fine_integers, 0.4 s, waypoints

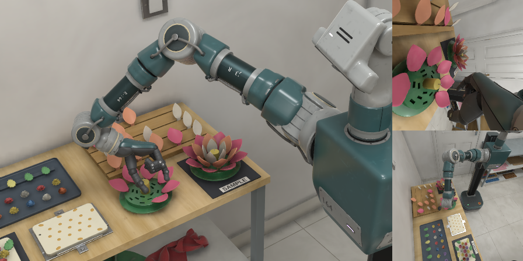R 336 -429 87, -18 61 -77, -96 -27 2, 33, tips 15 14 125, 15 80 125, 6 43 74, -10 40 66, -21 39 60. Base. Camera 659 681 1035, -30 -76 -57, -91 40 -5
33642,-42890,8689,-20909,16005,7669,3287,1492,1370,12479,1541,7979,12541,639,4334,7396,-1019,4038,6552,-2139,3914,5974,0,0,0

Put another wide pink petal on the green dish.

33668,-42992,9892,-18708,18232,6714,3380,1492,1270,12479,1541,8079,12541,641,4336,7407,-976,4029,6505,-2111,3915,5974,0,-1,4
